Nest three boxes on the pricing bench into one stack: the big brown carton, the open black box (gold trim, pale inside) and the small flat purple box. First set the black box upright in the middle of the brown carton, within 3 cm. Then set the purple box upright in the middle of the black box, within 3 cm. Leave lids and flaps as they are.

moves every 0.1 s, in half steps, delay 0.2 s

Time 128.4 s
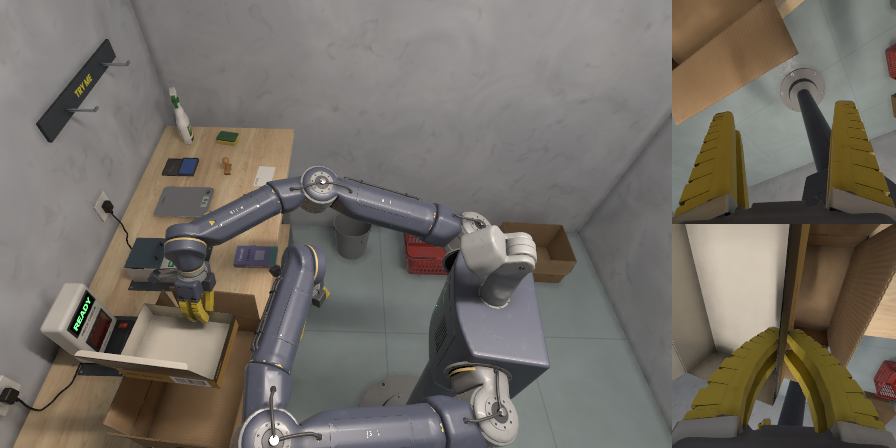C551 R412737368497596473511528595001e486684431 L481739370500600500548500588110e470684285

hold
hold
R500522502
R500550500
R500576500
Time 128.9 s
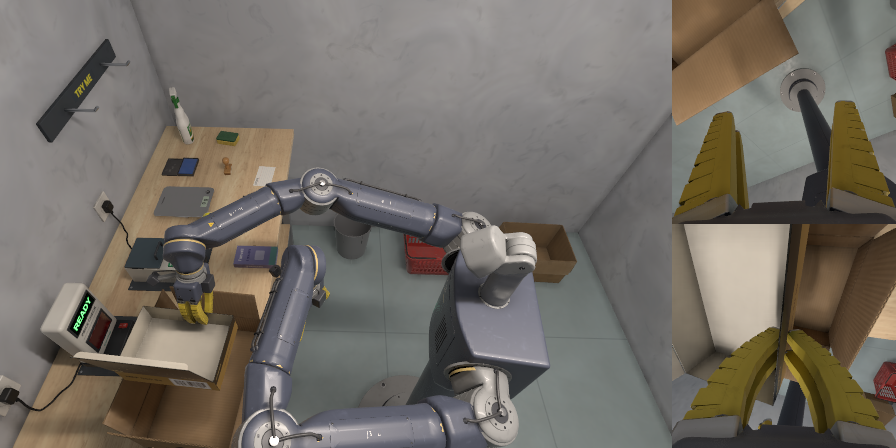C551 R412737366497596472510528595001e486685430 L481739370500600500548500588110e470684285

R500590500
R500598500504500501500e489544505
R500600500508500500500e489542490
R500600500510500500500
R500600502510500500500
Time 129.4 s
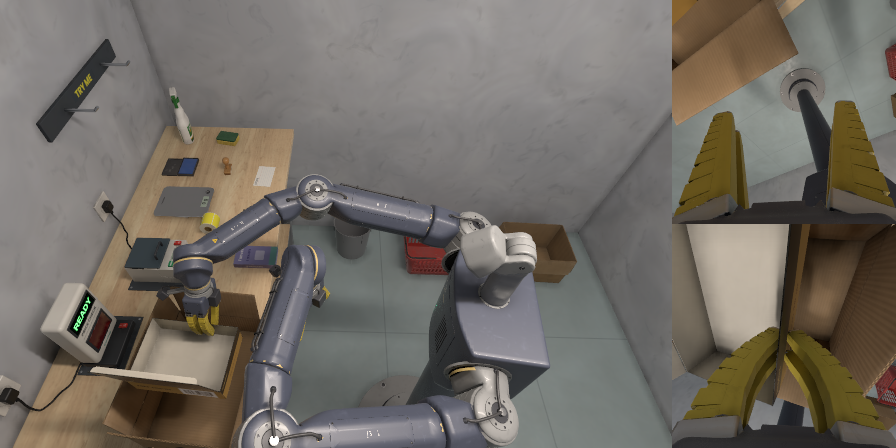C551 R412757367497596473511527596001e483695433 L481739370500600500548500588110e470684285

R500600502512500499500
R500598500512500499500
R500586500510500500500
R499570502508500500500
R500554500506500501500
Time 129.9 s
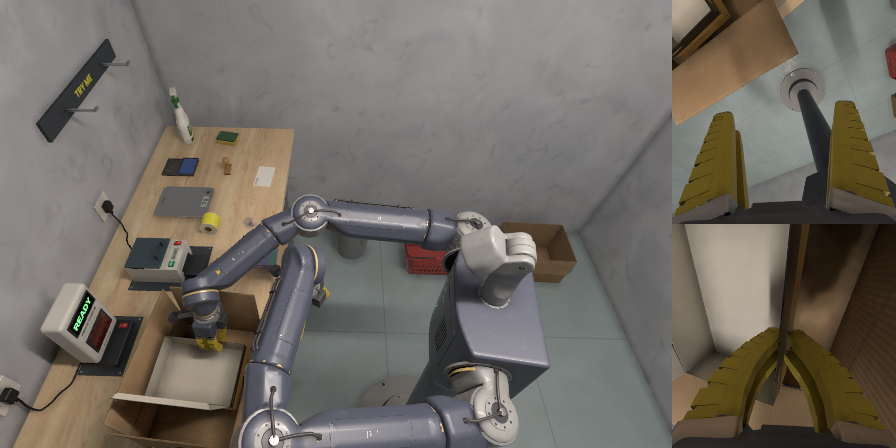C551 R412784367499599484511516598001e480708427 L481739370500600500548500588110e470684285

R500548500506500501500
R500542500
R500536500504500499520
R500522502502500500500
hold
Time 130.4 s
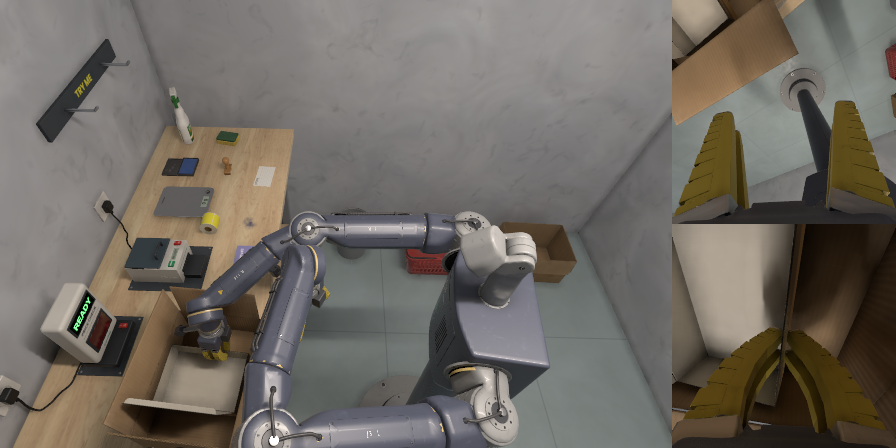C551 R412799367499599490511510599001e480717421 L481739370500600500548500588110e470684285

hold
hold
hold
hold
hold
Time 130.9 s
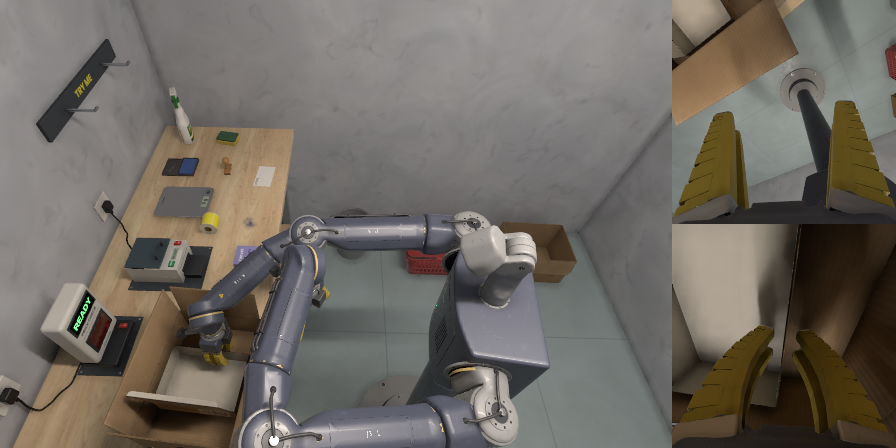C551 R412802367499600491511509599027e480719420 L481739370500600500548500588110e470684285

R500474500 L493500477
R500446500 L486500450
R500416498 L478500425
R501402498 L473500412
R498390500 L471500402
R500390500 L473498400
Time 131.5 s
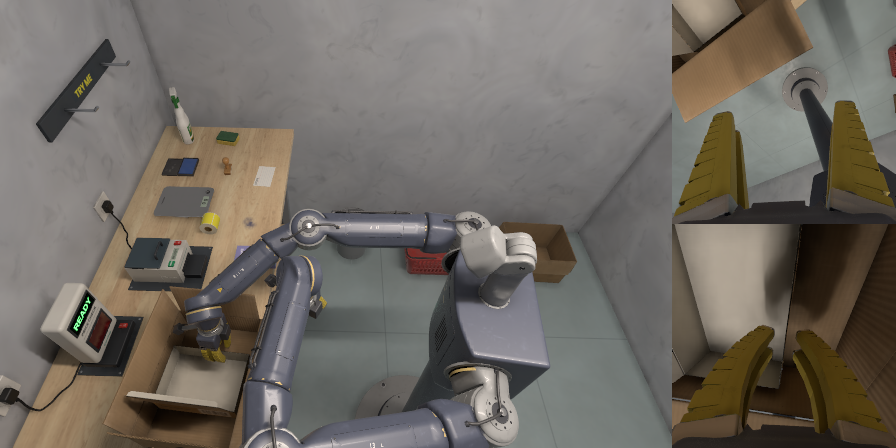C551 R412792367499600491511509599027e480712422 L478739361500600501548499588110e472685275

R500390500 L471498402
R500392500 L473500410
R500392500 L479500427
R501394506500500500507 L486500448
R505408532500500502500 L492498473
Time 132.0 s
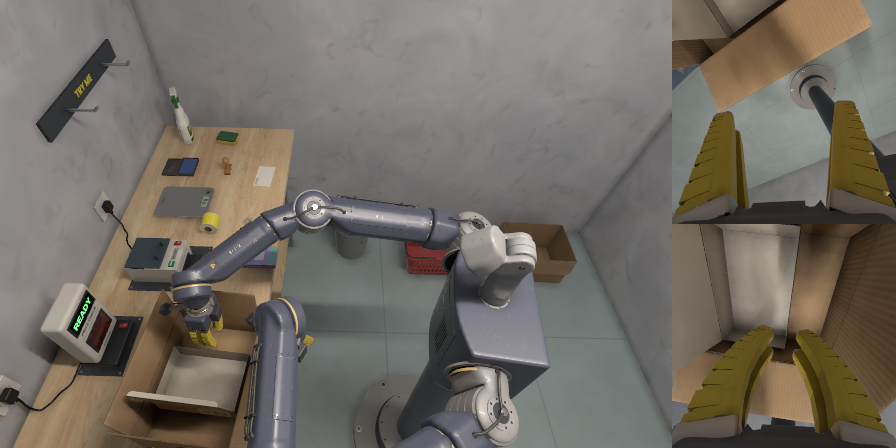C551 R412763367499600491511509599027e483694422 L470739336500600501548499588110e482686250

R510430561502498501520
R514468587503498503500
R515500599503498505517
R519518607501498506500
R517518607501498506515
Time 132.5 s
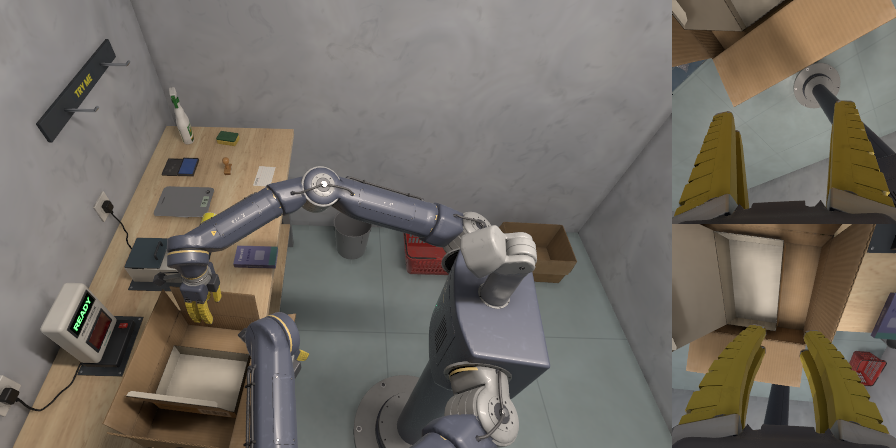C551 R414742378496600492510508599048e487680431 L468739328500600501548499588110e485686244

R517518607503498505500 L500500500
R519518607503498505515
R519518607503498505500
R517520607503500505516
R516524605503500505500
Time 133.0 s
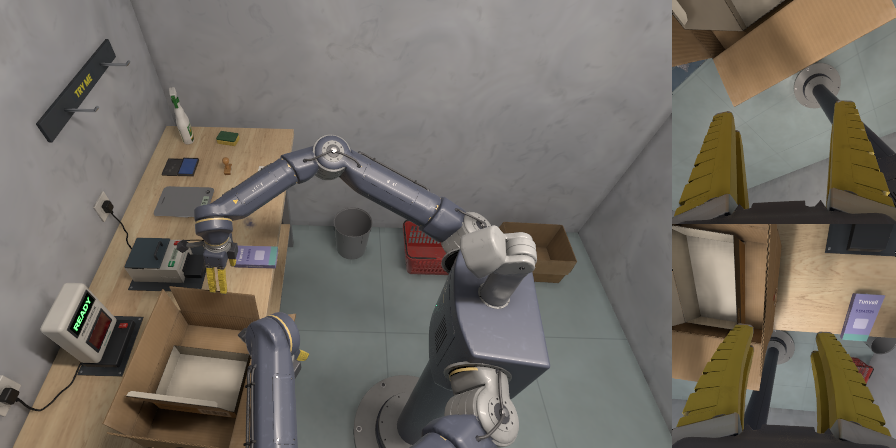C551 R418747407491599494507507600081e495679459 L468739328500600500548500588110e485686244

R518532603503498505517e538508573
R517542601503498505500
R515550593503498505500
R514564587503498505500
R512572579503498505500
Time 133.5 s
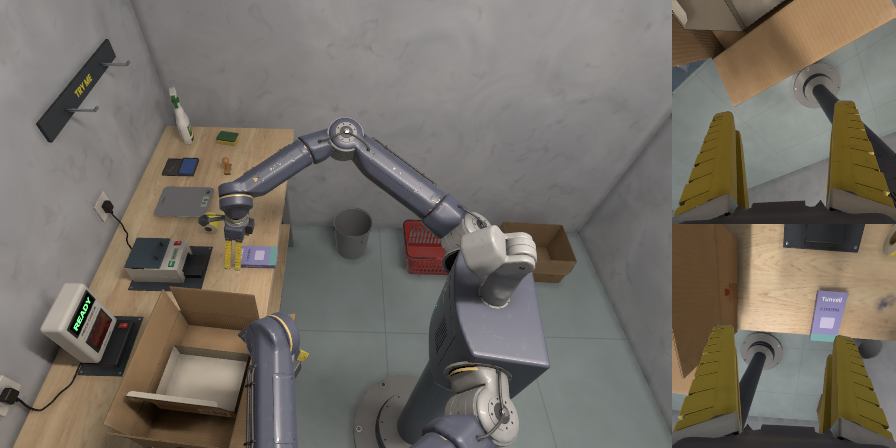C551 R423755434485599496506504600109e505681480 L468739329500600500548500588110e485686244

R510582571504498507500
R511586563504498507500
R511590555503498505500
R507588548503498505500
R504570536
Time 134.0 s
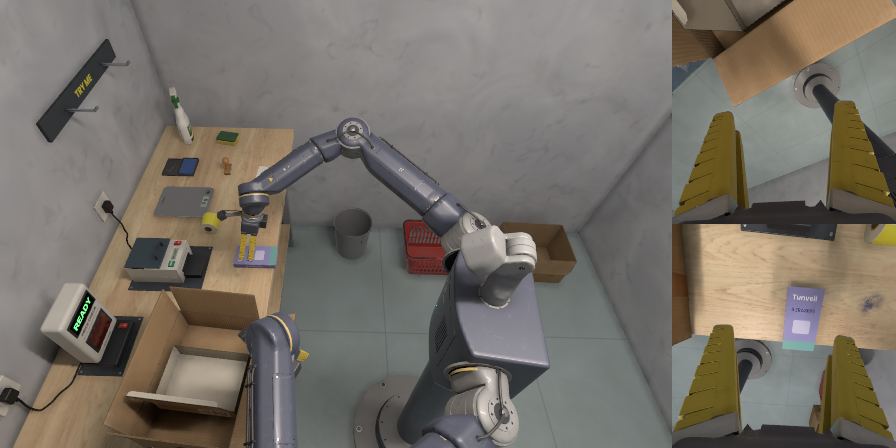C551 R426774455479598499504502600110e512692494 L468739328500600500548500588110e485686244

R504546526501500504500
R503524514
R501514506
R500506502
hold
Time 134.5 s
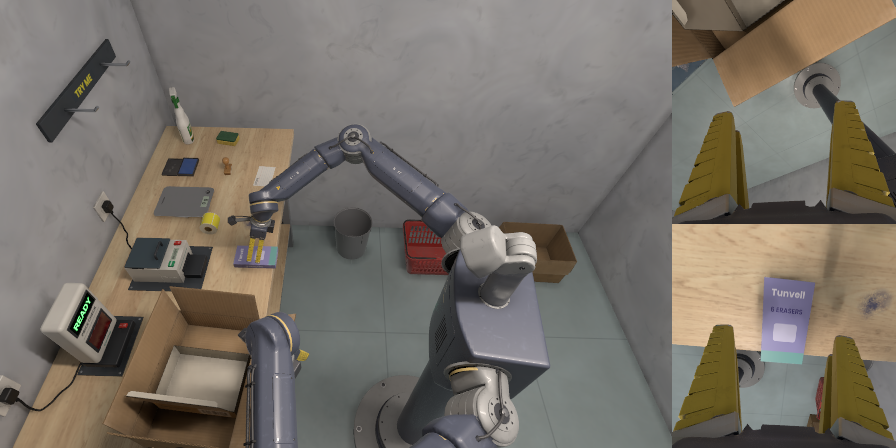C551 R427790464476597500503501600110e514702499 L468739329500600500548500588110e485686244

hold
hold
R500524500e495506495
R500548502
R500564502
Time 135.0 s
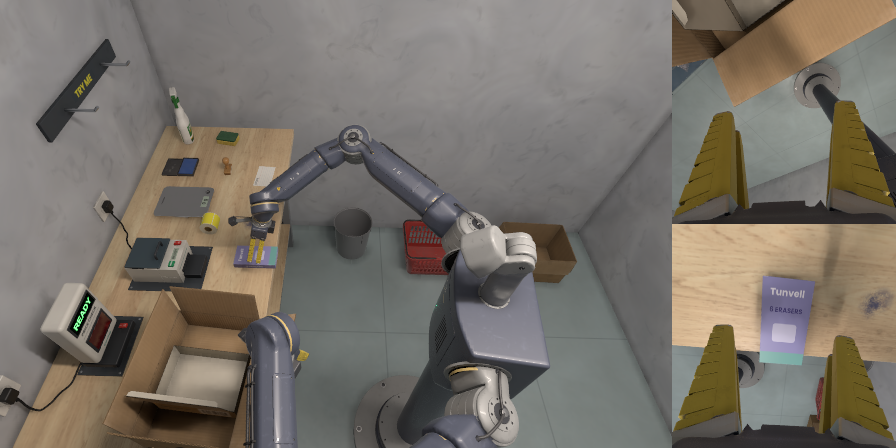C551 R427792464476597500503500600110e514702499 L468739328500600500548500588110e485686244

R500564500
R500558500
R500548500
R502530500
hold
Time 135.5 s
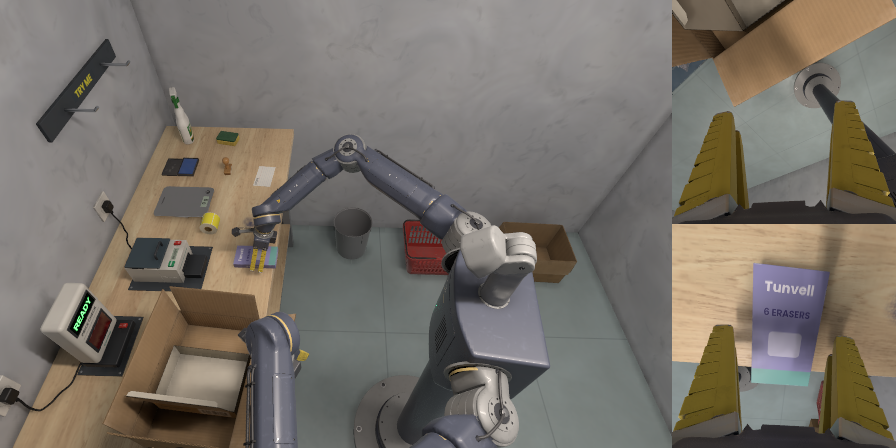C551 R427807464476597500503500600110e511710498 L468739328500600500548500588110e485686244

R500500500
R500498500500500502471
R500500500
hold
hold
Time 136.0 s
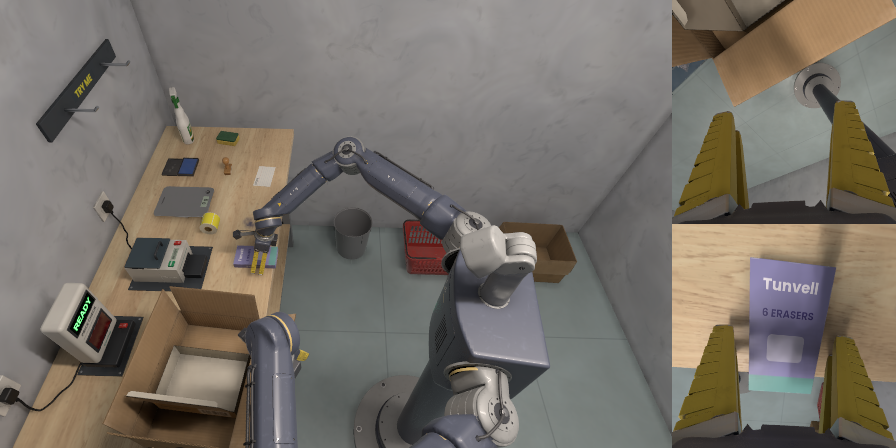C551 R428810464475597500503500600110e511713498 L468739329500600500548500588110e485686244

hold
hold
hold
hold
hold
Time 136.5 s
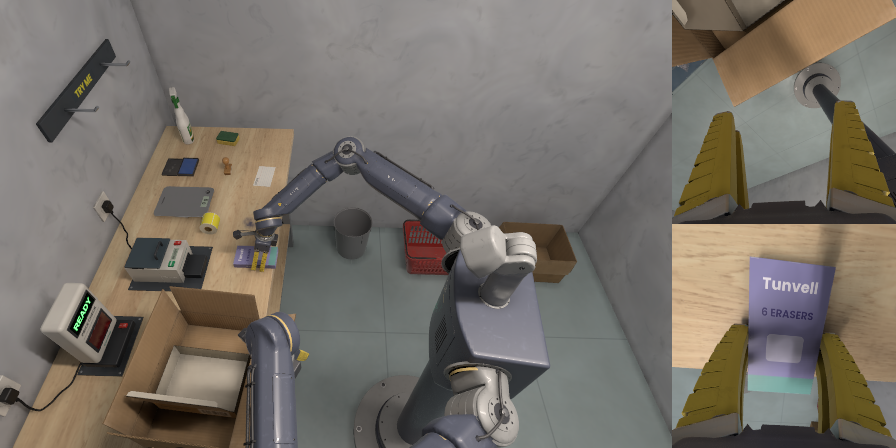C551 R428810464475597500503500600083e511713498 L468739328500600500548500588110e485686244

R500498500500500500494
hold
hold
hold
hold
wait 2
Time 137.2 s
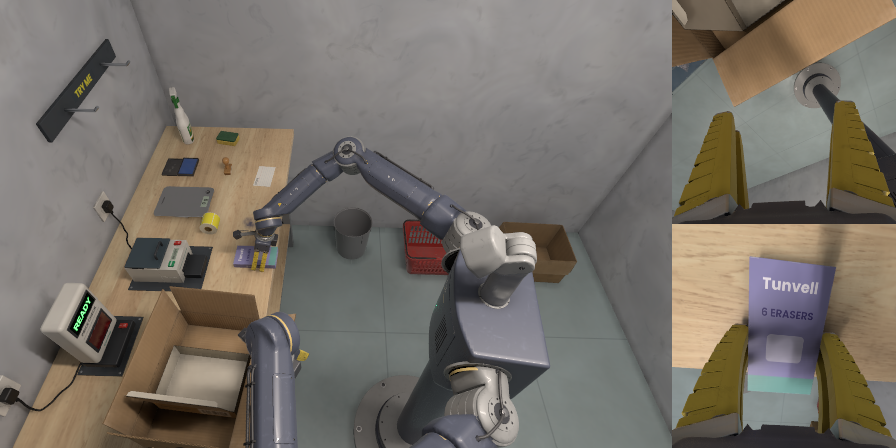C551 R428810464476597500503500600082e511713498 L468739329500600500548500588110e485686244

R500472498
R499444494
R495416481
R494404466
R490398455501502498500
R490400447e487434470
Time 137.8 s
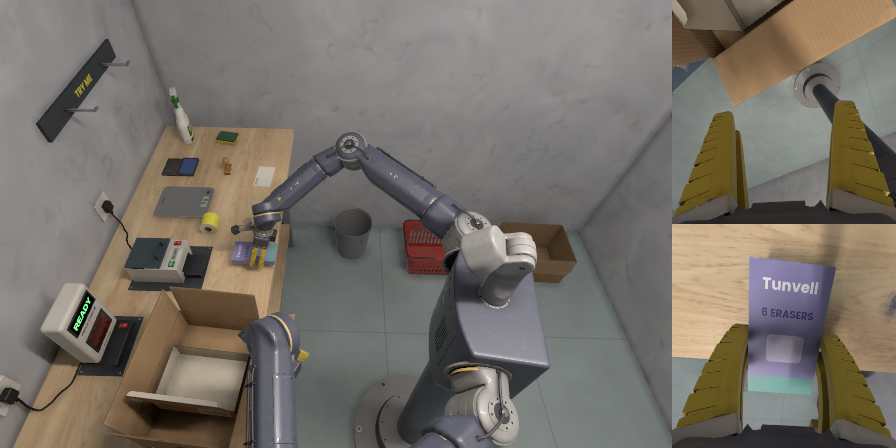C551 R427800463475597500503500600082e512707498 L468739329500600500548500588110e485686244

R489402443500502500500e488436466
R489404443e490440467
R488406441
R487410437500502500500
R486416429
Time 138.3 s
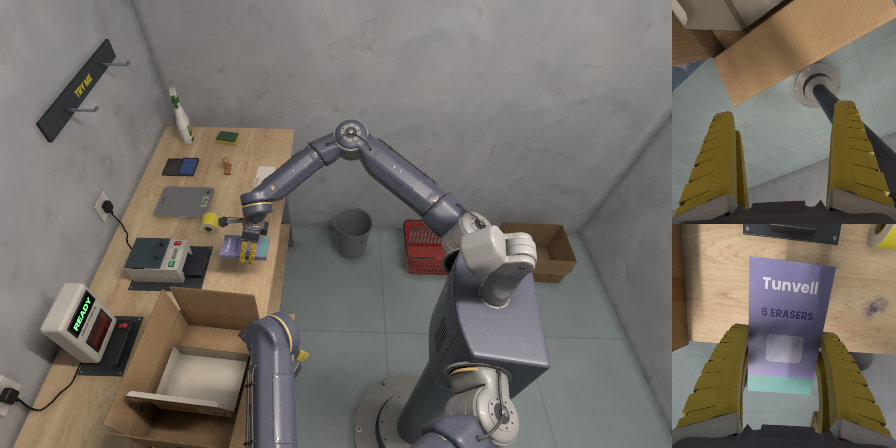C551 R425773449476597501504500600082e510690491 L468739329500600500548500588110e485686244

R484422422500502500500
R484432413
R482442406500502500500
R481456400
R480468396500502500500
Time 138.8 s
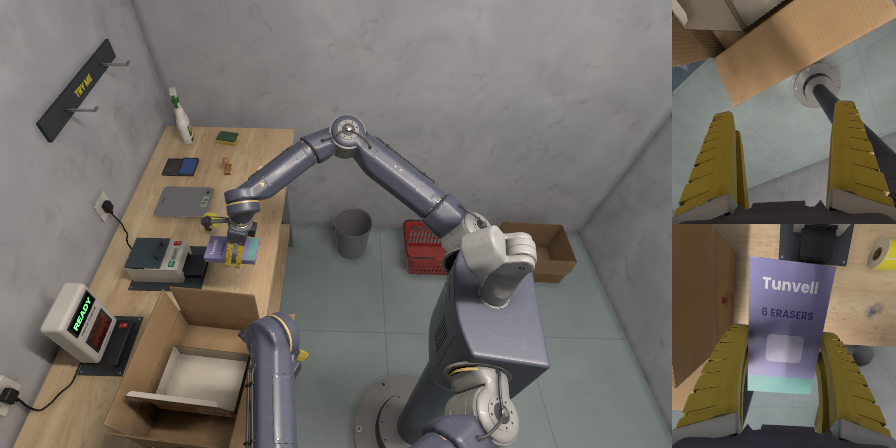C551 R421752429476597502506500600082e504678477 L468739329500600500548500588110e485686244

R480480394
R479488392
R479496392499502502500
R479500392
R481502391
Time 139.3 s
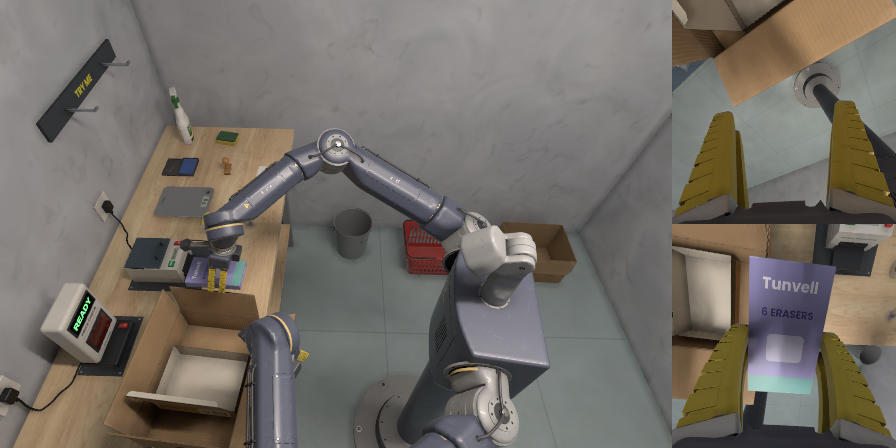C551 R416744401477597502507500600082e495675455 L468739329500600500548500588110e485686244

R481502390500502500500
R479500390
R479500390
R480502394
R483500399500502502500
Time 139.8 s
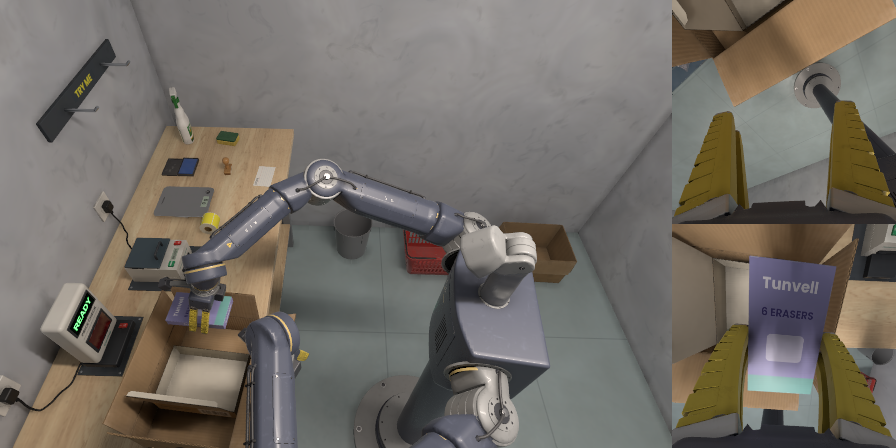C551 R410744372477597502509500600082e488678428 L468739329500600500548500588110e485686244

R486500421
R490500447
R494500473
R496498484
hold
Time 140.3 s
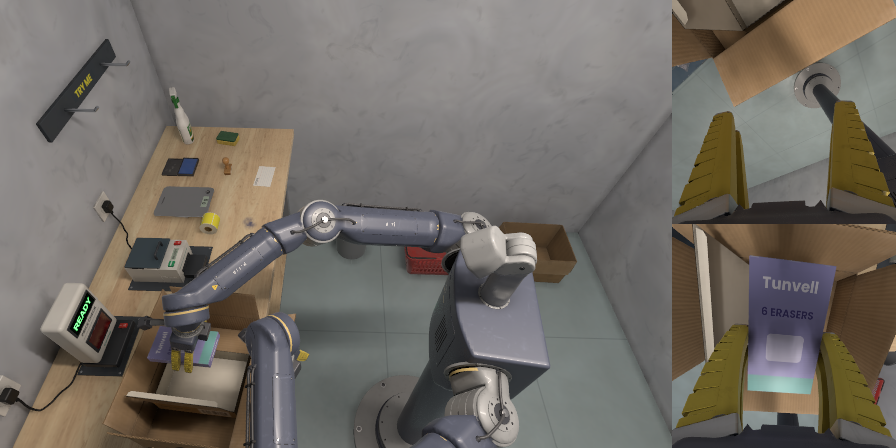C551 R406745349476597503510500599082e487685402 L468739328500600500548500588110e485686244

hold
hold
hold
hold
R500526500
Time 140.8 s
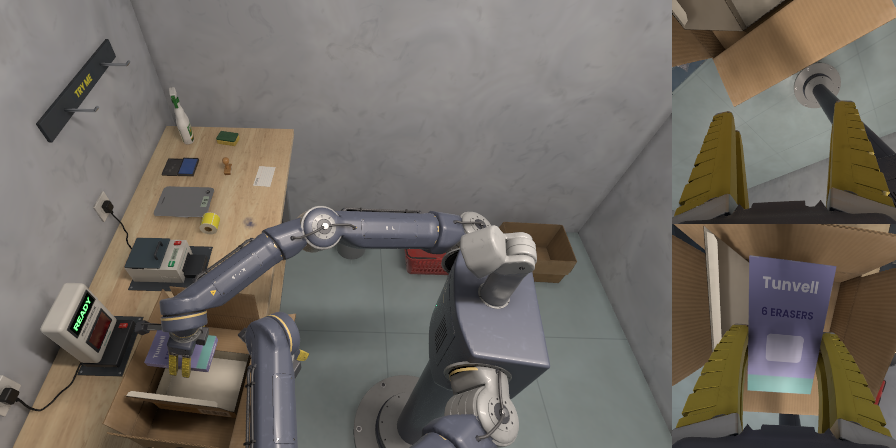C551 R406745347476597503510500599082e487686400 L468739329500600500548500588110e485686244

R502558500
R502588500
R502600500
R502610500
R500612500
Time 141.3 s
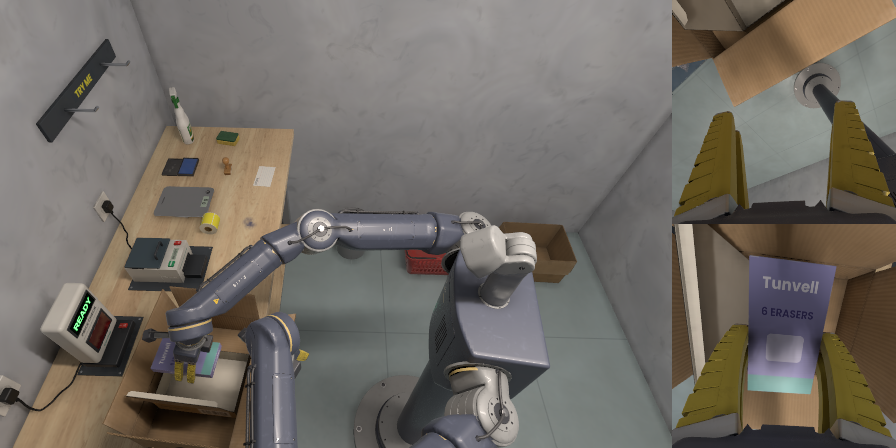C551 R406759347476597503510500599082e485691402 L468739329500600500548500588110e485686244

R500612500
R500608500
R500600500
R500590500
R501572498
